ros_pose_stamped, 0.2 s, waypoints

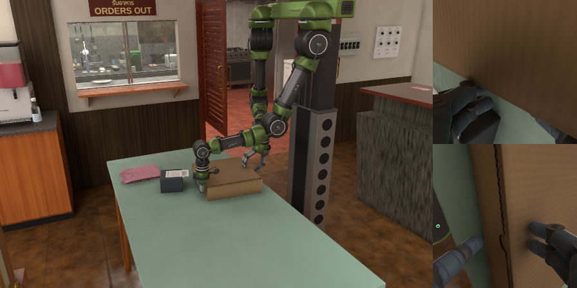R 251 3 71, 53 -4 -85, 84 -7 53, 51, tips 0 -34 145, 12 35 147, -12 34 146. L 549 36 44, -6 -64 -76, 7 76 -64, 24, tips 0 21 145, 12 -20 147, -12 -20 147. Base. Camera 1014 1479 805, -34 -88 -34, -93 37 -2
right_pose: {position: {x: 0.2508, y: 0.0027, z: 0.0710}, orientation: {x: 0.706, y: 0.652, z: 0.188, w: 0.205}}
right_gripper: {position: 0.0512}
right_thumb: {thumb_x: 0.0000, thumb_y: -0.0338, thumb_z: 0.1454}
right_index: {index_x: 0.0115, index_y: 0.0347, index_z: 0.1466}
right_middle: {middle_x: -0.0115, middle_y: 0.0343, middle_z: 0.1464}
left_pose: {position: {x: 0.5488, y: 0.0358, z: 0.0442}, orientation: {x: -0.041, y: -0.938, z: 0.343, w: 0.015}}
left_gripper: {position: 0.0244}
left_thumb: {thumb_x: 0.0000, thumb_y: 0.0213, thumb_z: 0.1453}
left_index: {index_x: 0.0115, index_y: -0.0202, index_z: 0.1467}
left_middle: {middle_x: -0.0115, middle_y: -0.0201, middle_z: 0.1466}
base: {forward: 0.0000, left: 0.0000, turn_left: 0.000}

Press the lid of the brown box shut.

right_pose: {position: {x: 0.2522, y: 0.0026, z: 0.0714}, orientation: {x: 0.707, y: 0.654, z: 0.183, w: 0.199}}
right_gripper: {position: 0.0485}
right_index: {index_x: 0.0115, index_y: 0.0315, index_z: 0.1473}
right_middle: {middle_x: -0.0115, middle_y: 0.0316, middle_z: 0.1467}
left_pose: {position: {x: 0.5491, y: 0.0360, z: 0.0439}, orientation: {x: -0.041, y: -0.938, z: 0.343, w: 0.016}}
left_gripper: {position: 0.0246}
left_thumb: {thumb_x: 0.0000, thumb_y: 0.0214, thumb_z: 0.1453}
left_index: {index_x: 0.0115, index_y: -0.0207, index_z: 0.1467}
left_middle: {middle_x: -0.0115, middle_y: -0.0200, middle_z: 0.1466}
